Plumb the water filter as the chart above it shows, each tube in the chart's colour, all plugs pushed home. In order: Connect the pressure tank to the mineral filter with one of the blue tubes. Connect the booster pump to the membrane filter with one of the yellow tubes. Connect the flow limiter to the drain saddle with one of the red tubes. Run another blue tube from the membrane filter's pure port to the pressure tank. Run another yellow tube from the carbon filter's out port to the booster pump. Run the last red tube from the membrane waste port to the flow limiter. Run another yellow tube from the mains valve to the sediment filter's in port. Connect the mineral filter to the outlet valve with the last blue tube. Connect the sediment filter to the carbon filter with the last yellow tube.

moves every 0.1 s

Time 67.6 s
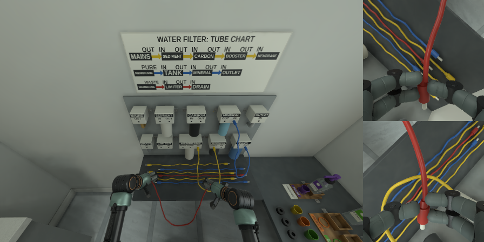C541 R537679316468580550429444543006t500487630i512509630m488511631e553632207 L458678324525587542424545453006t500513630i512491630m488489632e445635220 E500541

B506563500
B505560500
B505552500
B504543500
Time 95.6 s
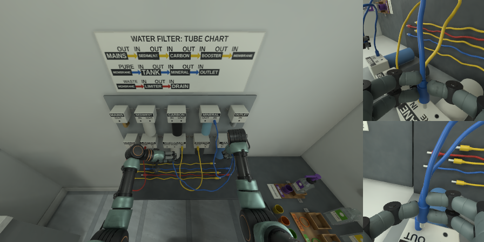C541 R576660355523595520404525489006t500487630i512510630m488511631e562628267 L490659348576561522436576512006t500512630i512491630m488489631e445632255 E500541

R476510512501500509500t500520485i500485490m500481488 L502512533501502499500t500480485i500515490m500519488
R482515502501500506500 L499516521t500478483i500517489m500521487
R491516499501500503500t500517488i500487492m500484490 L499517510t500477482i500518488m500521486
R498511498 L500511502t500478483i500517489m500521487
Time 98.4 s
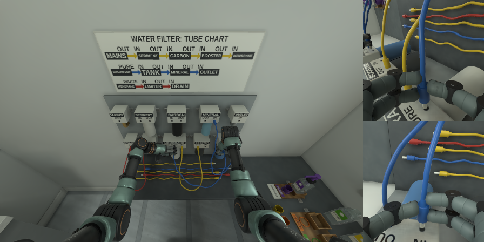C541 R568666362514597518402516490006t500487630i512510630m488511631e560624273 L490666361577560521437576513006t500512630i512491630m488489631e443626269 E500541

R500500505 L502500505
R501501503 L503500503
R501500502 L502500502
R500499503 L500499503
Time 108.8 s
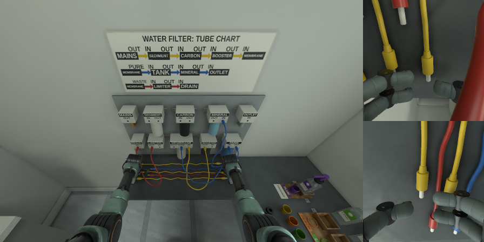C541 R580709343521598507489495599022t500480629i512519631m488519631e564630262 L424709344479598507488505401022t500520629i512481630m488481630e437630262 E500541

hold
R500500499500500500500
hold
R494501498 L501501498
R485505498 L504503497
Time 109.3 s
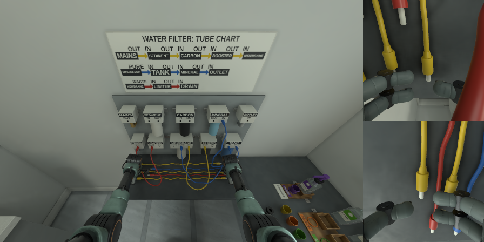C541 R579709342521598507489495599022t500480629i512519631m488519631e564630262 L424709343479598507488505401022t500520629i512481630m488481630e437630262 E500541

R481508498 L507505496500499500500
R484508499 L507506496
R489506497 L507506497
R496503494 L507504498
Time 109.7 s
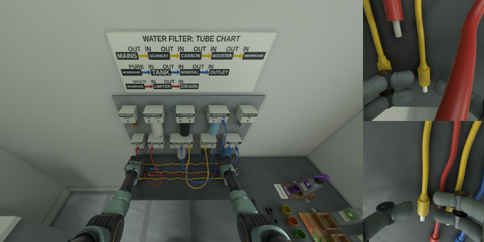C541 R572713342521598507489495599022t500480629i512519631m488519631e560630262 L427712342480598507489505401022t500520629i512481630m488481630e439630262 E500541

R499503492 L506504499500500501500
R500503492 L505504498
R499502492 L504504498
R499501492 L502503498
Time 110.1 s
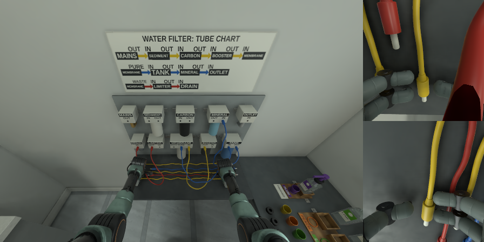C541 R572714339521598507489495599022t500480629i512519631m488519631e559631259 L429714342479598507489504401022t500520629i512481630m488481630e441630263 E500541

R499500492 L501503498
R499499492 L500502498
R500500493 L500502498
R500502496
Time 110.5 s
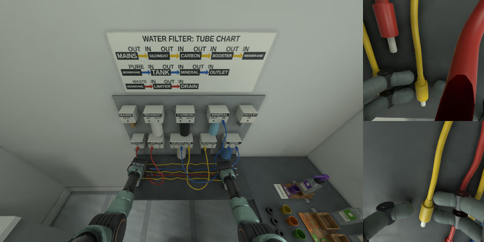C541 R572715336521598507489495599022t500480629i512519631m488519631e559632256 L429715342479598507489505401022t500520629i512481630m488481630e441630263 E500541

L500502498
R500501499 Li500500501
hold
Rt500505500i500496501m500495500 Lt500496500i500504501m500505500
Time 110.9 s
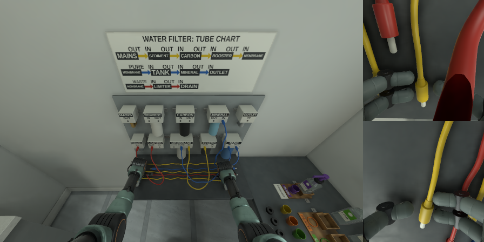C541 R572715336521598507489495599021t500480629i512518630m488519631e559632257 L429715342479598507489505401021t500520629i512482629m488481630e441629263 E500541

hold
Ri500496501m500495500 L500501498t500496500m500505500
Rt500503500i500496501m500495500 Lt500497500i500504501m500505500
Rt500503500i500496501m500495500 Lt500497500m500505500
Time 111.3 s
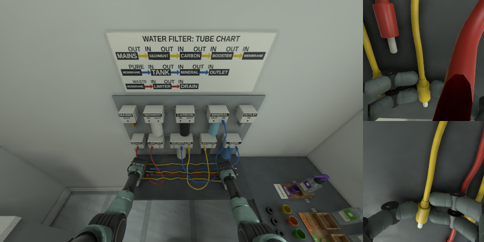C541 R572715336521598507490495599011t500485630i512514630m488513631e559632257 L429715342479598507489505401011t500515629i512487629m488487631e441629263 E500541

Rt500503500i500496501m500495500 Lt500497500i500503501m500505500
Rt500498500i500496501m500500499 Lt500502500i500501501m500499500
Rt500505497i500496499m500496498 Lt500492495i500506498m500508496
Rt500514491i500490495m500488494 Lt500483489i500513493m500515491
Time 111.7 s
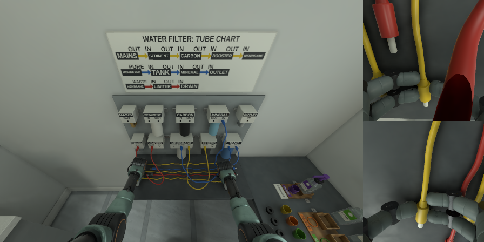C541 R572715336521598507490495599008t500485630i512511630m488511630e559632257 L429715342479598507489505401008t500514629i512489629m488489630e441629263 E500541

Rt500522484i500485490m500482489 Lt500478484i500517490m500519488
Rt500522483i500483489m500481488 Lm500519488
Lt500479485i500516491
Rt500519487i500486492m500483490
Rt500516490i500488494m500485492 Lt500479484m500520488
Rt500517488i500487493m500484491
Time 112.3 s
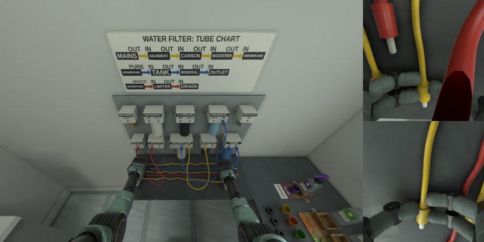C541 R572715336521598507489495599006t500487629i512510629m488511631e559632257 L429715342479598507489505401007t500513629i512490629m488489630e441629263 E500541

R500499498t500520485i500485491m500481489 L500499497
R500494494t500522483i500483489m500480487 L500495492
R500490487t500520485i500484491m500481488 L500490485t500480485i500516491m500519488
R500488477t500517488i500487493m500483491 L500488472t500483488i500513493m500516490
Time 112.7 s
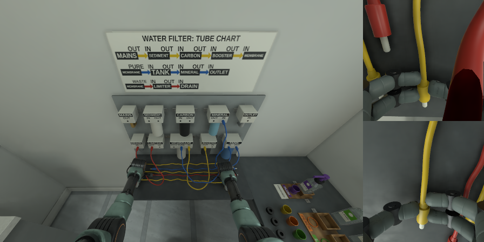C542 R572713333521598507490495599006t500487629i512510629m488511631e559633252 L429714338479598507489504401006t500513629i512490629m488489631e441631258 E500541

R500490466t500516489m500484491 L500490460t500484490i500512494m500515492
R500494459i500488493 L500494451t500483489i500513493m500516491
R500497455 L500497446t500481486i500515491m500518489
R500498452 L500498443t500479484i500517490m500520488
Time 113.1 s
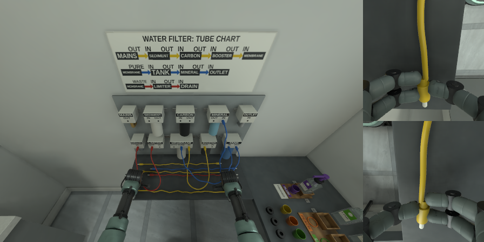C541 R572711317521598507489495599006t500487629i512510630m488511631e559636235 L429711319479598507489505401007t500513629i512490629m488489631e441636237 E500541

R500495452500499500500 L501495447500501500500t500481486i500515491m500518489
R499483455501496500500 L502483452501504500500t500481487i500514492m500518490
R498469465503493500500 L504468464503507500500t500483488i500513493m500516491
R497457478504489500500t500519487i500486492m500483490 L506456479505511500500t500481486i500515491m500518489
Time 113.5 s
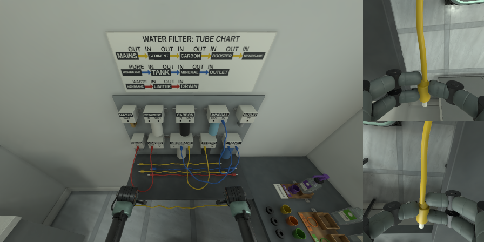C541 R571704300520597511484493598006t500487629i512510630m488511631e559634215 L430704300480597510483507402007t500513629i512490630m488489631e441634215 E500541

R499453491504485500500t500521485i500484490m500481488 L510450494507514499500t500479484i500517490m500520487
R504458501503483500500t500522483i500482489m500479487 L514453506509516498500t500478483i500517489m500521487
R509467506502483500500 L518459514509516497500
R513474508501483500500t500521484i500484490m500480488 L521463519509516495500
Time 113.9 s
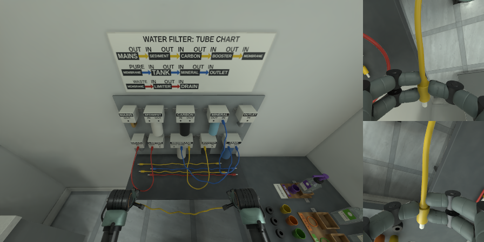C541 R572686299517597520461488591006t500487629i512510630m488511631e564632208 L436684301486596526462519409006t500513629i512490630m488489631e445631207 E500541

R515477509500483500500t500518487i500486492m500483490 L523465521510516494500t500479485i500516491m500520488
R516479510499483500500t500517489i500487493m500484491 L523468522510515494500t500482488i500513493m500517490
R516481511499482500500 L524469523509515493500t500483489m500516491
R516481512500482500500 L524469523509515493500
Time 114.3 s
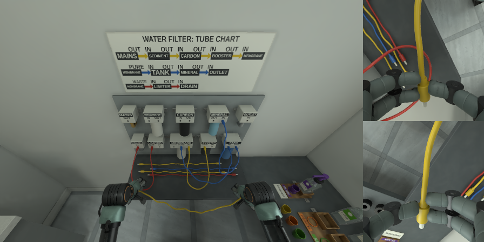C541 R578677303511597523439488578006t500487630i512510630m488511631e582630211 L446670311503592540446535424007t500513630i512490630m488489631e448632210 E500541

R516479513500482500500 L524468522509516492500
R516478513500482500500 L525466521509516492500
R515478513500482500500 L525465521509516492500t500482487i500514492m500517490
R514478513500483500500 L524466519508514493500t500482488i500513492
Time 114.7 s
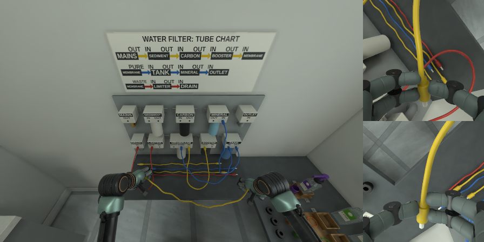C541 R585668308505597525420489560006t500487630i512510630m488511631e603621218 L457656320523584549435550444007t500513630i512490630m488489631e447634217 E500541

R513479513500484500500 L521469516506513493500t500483489i500513493m500516491
R510483510500487500500 L517474512505511494500
R507487508500490500500 L512481509504508496500t500482487i500514492m500517490
R503492504 L506488504t500483488i500513492m500516490
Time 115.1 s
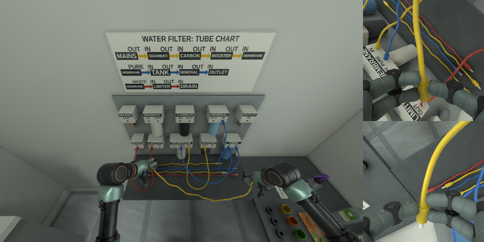C541 R590661313500597525410489542006t500487630i512510630m488511631e616612224 L465644326537578551431560459007t500513630i512490630m488489631e447635226 E500541

L501496499501501499500
hold
L499500499500500499500
hold
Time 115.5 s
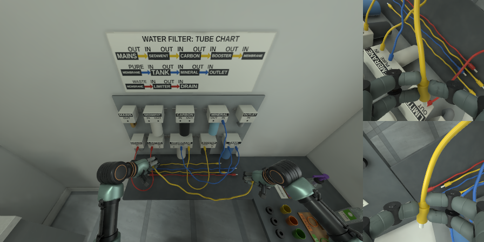C541 R590661314499597525410489542006t500487630i512510630m488511631e617611225 L466643327538577551431561460007t500513630i512490630m488489631e447635227 E500541

R499499499
L499499499
hold
hold
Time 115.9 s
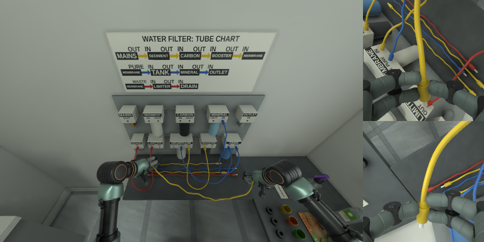C541 R590661314500597525410489542006t500487630i512510630m488511631e617611224 L466643327539577551431561460007t500513630i512490630m488489631e446635227 E500541

B500494500
B501483500
B502473500
B502473500
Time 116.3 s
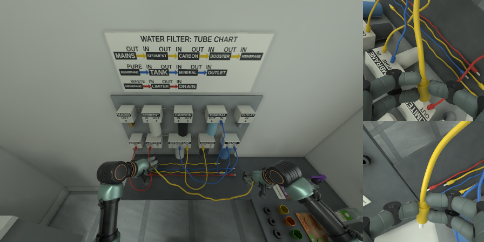C541 R591660314500597525410489542006t500487630i512510630m488511631e619611225 L467644327539577551432561460007t500513630i512490630m488489631e449635227 E500541

B501483500
hold
hold
hold
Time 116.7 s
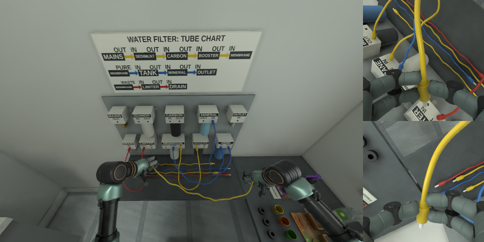C541 R588661314499597525410488542006t500487630i512510630m488511631e614612224 L464643327538577551431560460007t500513630i512490630m488489631e443635227 E500541

hold
hold
hold
hold
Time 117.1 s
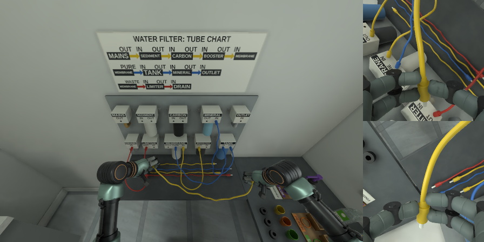C541 R590661314500597525410489542006t500487630i512510630m488511631e617611224 L466644327539577551432561460007t500513630i512490630m488489631e447635227 E500541

hold
hold
R502490502500496500500 L501492503502504498500
R509484506500492500500 L508484509503508496500
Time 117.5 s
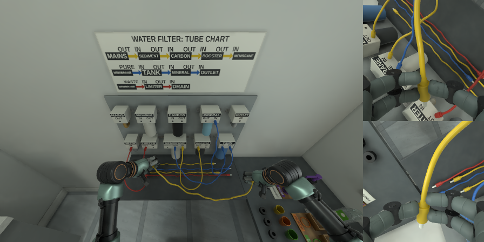C541 R591660314499597525409489540006t500487630i512510630m488511631e619609225 L467642328540576551431562462007t500513630i512490630m488489631e446635228 E500541

R511483513501487499500 L514476515504511493500
R504486519500484499500 L516471518505513492500
R492492524500483498500 L513468518505514491500t500482487i500514492m500517490
R480499526500484498500 L509468518504514491500
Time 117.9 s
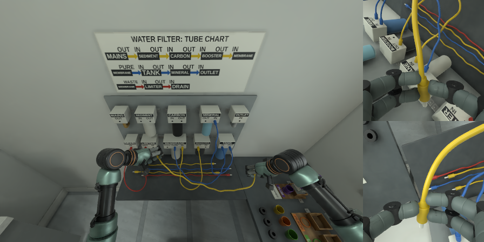C541 R592654322495597525402490519006t500487630i512510630m488511631e617610232 L473631335557568546433571478007t500513630i512490630m488489631e437635241 E500541

R471504529499484497500t500518487i500486492m500483490 L508467518503513490500t500481487
R467508532499484496500t500517488i500487492m500484490 L510466517503513490500t500483488i500513492m500516490
R467510536500485496500t500518487i500486492m500483490 L518465515503514490500
R472508539500487497500 L528463512503515489500
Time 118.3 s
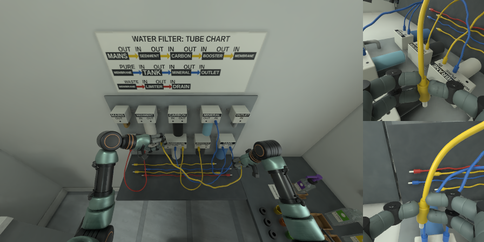C541 R580658336494597522400494497006t500487630i512510630m488511631e591628248 L480616342574557536441580494007t500513630i512490630m488489631e433631258 E500541

R478505539500490500500 L538466508503515490500
R484502536500495504500t500519486i500485491m500482489 L544471504503513491500
R484500530501499509500t500517488i500487492m500484490 L542476504503510493500
R479498520501500514500t500519486i500485491m500482489 L530484506502506495500
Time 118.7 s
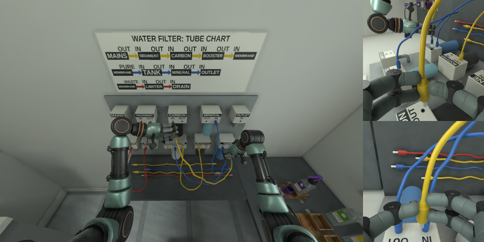C542 R571659351486597521401489488006t500487630i512510630m488511631e579627263 L497604345586545523452587508007t500513630i512490630m488489631e448626268 E500541

R473498511500500518500t500521484i500484490m500480488 L516490508501504497500
R469498506500500520500m500481488 L506495510
R469498503500500520500t500518487i500487492m500483490 L501497511
R470499502501500520500t500517488m500484490 L500499511
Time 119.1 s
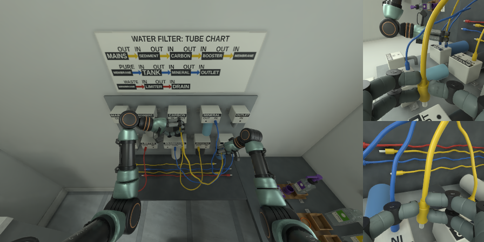C541 R558659355460589521408462487006t500487630i512510630m488511632e579625266 L502601349588543520455589510007t500513630i512490630m488489631e452623273 E500541

R472500501501500519500 L499501511
R472503500500500519500t500518487i500486492m500483490 L500502511
R474505500500500517500 L500505510
R476508500500501516500t500518488i500487492m500484490 L499508510
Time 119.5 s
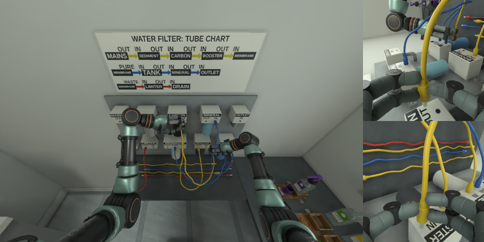C541 R546660356438575521422439487006t500487630i512510630m488511632e578626265 L502603354588543520455588510007t500513630i512490630m488489631e450622276 E500541

R481511501500501513500 L498511508
R486515501501500509500 L499514506
R492513500 L500513503
R497506499500500501500 L500506500
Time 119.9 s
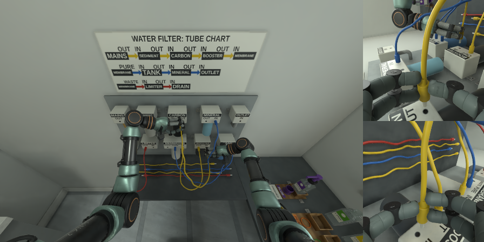C541 R540666357428566522431429487006t500487630i512510630m488511632e576627265 L502608358588543520455589510007t500513630i512490630m488489631e450622276 E500541

hold
L499499498
R500499498
L499499499
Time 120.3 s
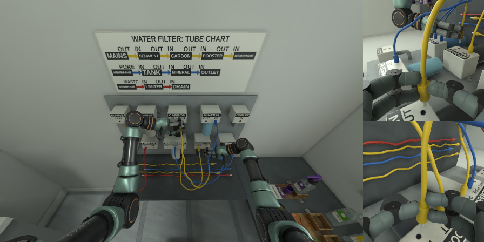C541 R539666357428566522431428488006t500487630i512510630m488511632e576627265 L502609358588543520455588510007t500513630i512490630m488489631e450622276 E500541

hold
L499498499
hold
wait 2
R502497506499498501500 L501497504500501500500
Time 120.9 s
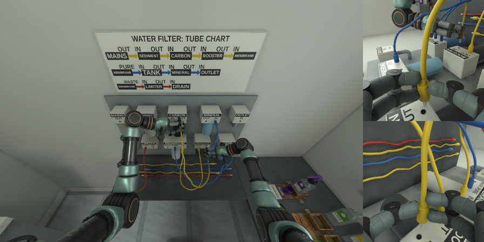C541 R540666357428566522431429488006t500487630i512510630m488511632e576627265 L501609358588543520455588510007t500513630i512490630m488489631e450622276 E500541

R504496512499496501500 L501496510
R503497512499497500500 L501497512500501499500
R500500508 L501500509
R498500505 L501500504500500500500
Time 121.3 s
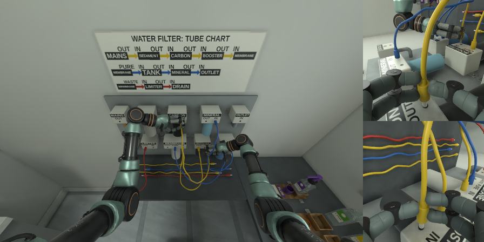C542 R541666361427566518432428486006t500487630i512510630m488511632e575623271 L502608362589542519455589511007t500513630i512490630m488489631e449619279 E500541

R497500502 L502499501
R498499502 L501498502
R499499504 L500499504
R499499506 L499499506
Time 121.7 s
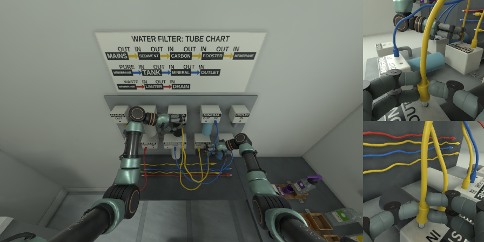C541 R540666364427566518432428486006t500487630i512510630m488510632e575622274 L503608364588543519455589511007t500513630i512490630m488489631e449618282 E500541

R499499507 L499499507t500481486i500515491m500518489
R499498506t500519486i500485491m500482489 L499499505t500479485i500516490m500519488
Rt500521484i500484490m500480488 Lt500477482i500518488m500521486
Rt500523482i500482488m500479486
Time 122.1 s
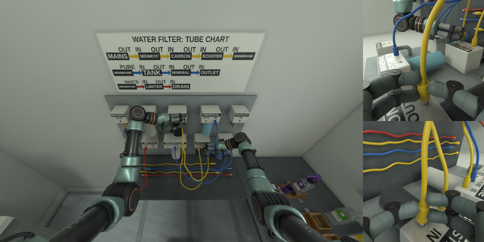C541 R540666366427566518432428486006t500487630i512510630m488511632e574621277 L503608366589543518455589510006t500513630i512490630m488489631e449617284 E500541

hold
R499498505 L500499505
R499498508 L499499507
R499498511 L499498509
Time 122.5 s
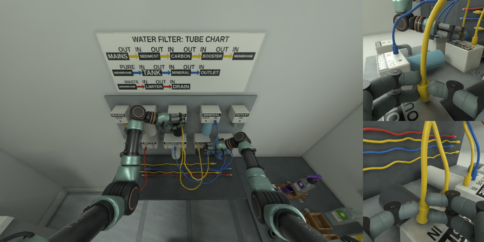C541 R540667367427566517432428487006t500487630i512509630m488511632e574620278 L503609367589543518455589510006t500513630i512490630m488489631e449617284 E500541

R499498512 L499498511
R499497516 L499498514
R499497519 L499499518
R499497522 L500499521
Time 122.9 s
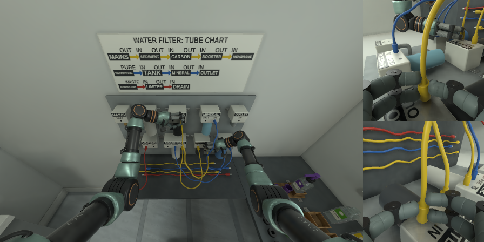C541 R540667370427566517432428487006t500487630i512510630m488511632e574618284 L503608371589543518455589510006t500513630i512490630m488490631e448615289 E500541

L500499519
R499498517
hold
hold
